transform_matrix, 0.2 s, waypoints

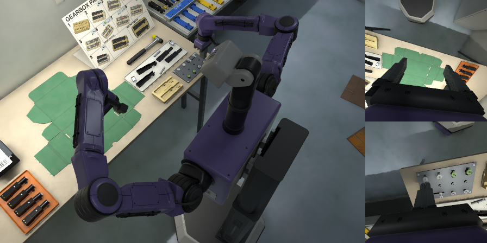R 431 -441 57, 0 0 -100, 11 99 0, 1. L 427 189 310, 0 0 -100, 0 100 0, 94. Base. Camera -108 499 1260, 29 -41 -86, -82 -57 0
right matrix: -0.994 0.108 0.005 0.431 0.108 0.994 0.001 -0.441 -0.005 0.002 -1.000 0.057; gripper: 0.001
left matrix: -1.000 -0.001 0.000 0.427 -0.001 1.000 0.000 0.189 0.000 0.000 -1.000 0.310; gripper: 0.094
base: 0.000 0.000 0.000

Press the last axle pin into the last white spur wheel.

right matrix: -0.994 0.109 0.002 0.430 0.109 0.994 0.000 -0.441 -0.002 0.001 -1.000 0.056; gripper: 0.000
left matrix: -1.000 -0.001 0.000 0.427 -0.001 1.000 0.000 0.189 0.000 0.000 -1.000 0.309
